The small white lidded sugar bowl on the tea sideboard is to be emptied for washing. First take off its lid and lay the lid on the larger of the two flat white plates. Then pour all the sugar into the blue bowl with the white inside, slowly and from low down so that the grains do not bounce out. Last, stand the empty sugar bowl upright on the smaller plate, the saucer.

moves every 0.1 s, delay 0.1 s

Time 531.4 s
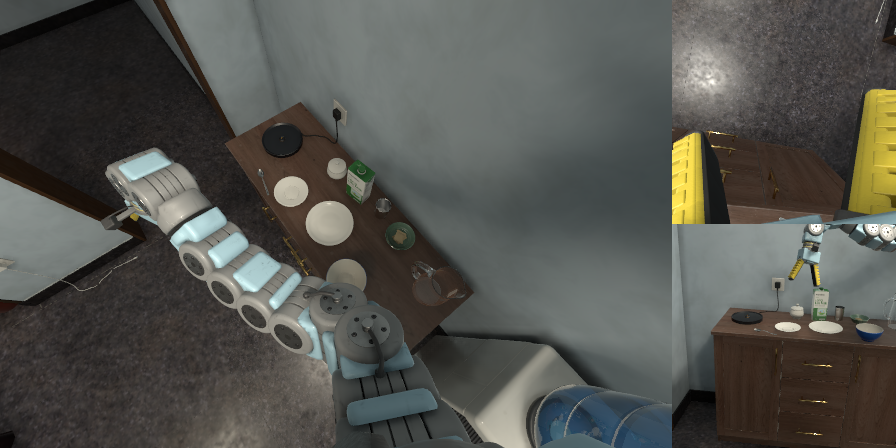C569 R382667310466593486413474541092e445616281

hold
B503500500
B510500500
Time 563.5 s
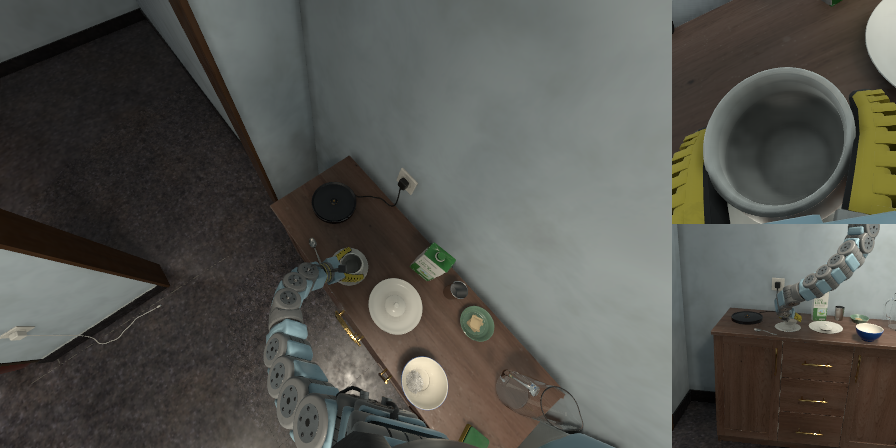C569 R517744305574557536544500410084e472675234

hold
R500499501500500501500
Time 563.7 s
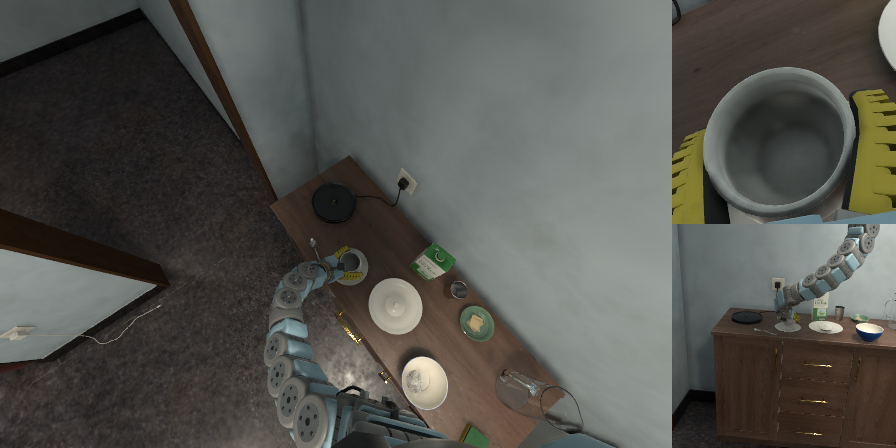C569 R517744306574557537545500411084e472675234

hold
hold
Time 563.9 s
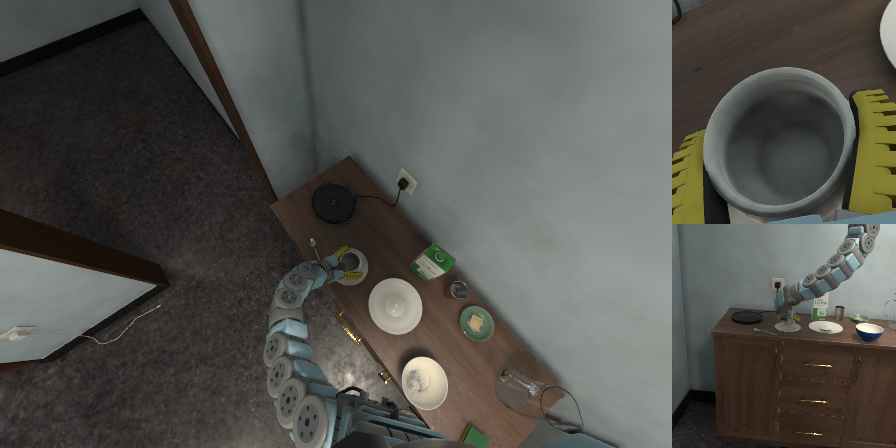C569 R516744305573557537545500411084e472675234

R501502501
R501505501
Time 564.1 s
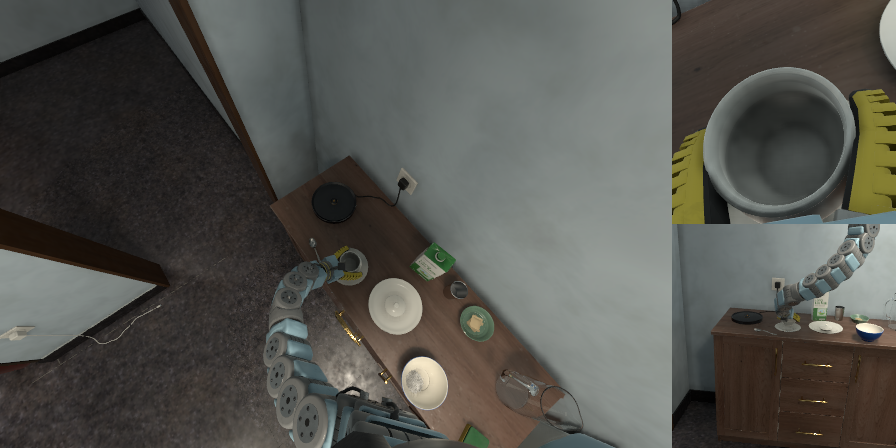C569 R517744305573557537544500410084e472675234

R500508500
R499512499
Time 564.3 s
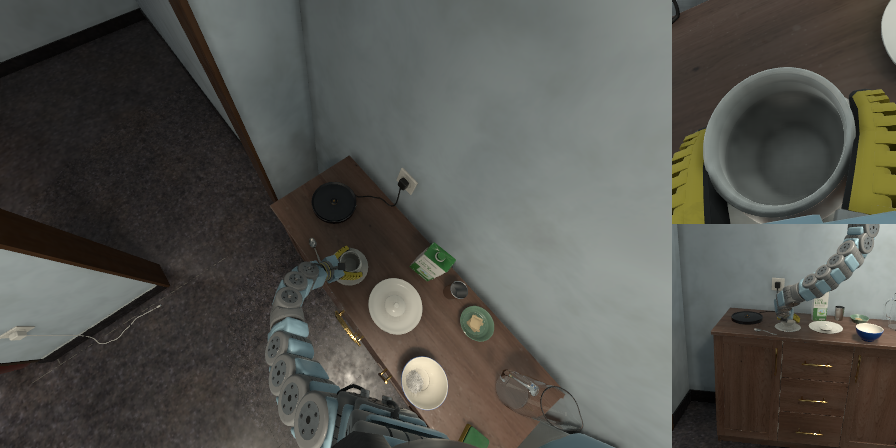C569 R517746306574557537544500410084e473676235

R500513499
R500510501
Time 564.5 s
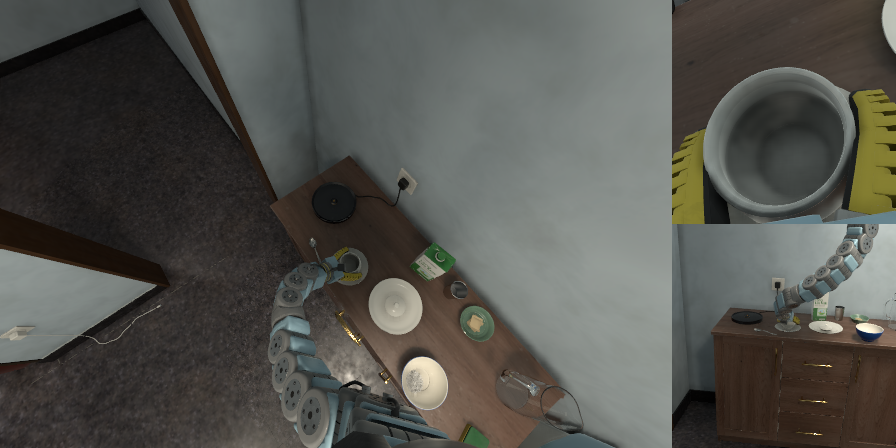C569 R517750305574557537544500410084e475678236

R499507501
R499504500499500501510
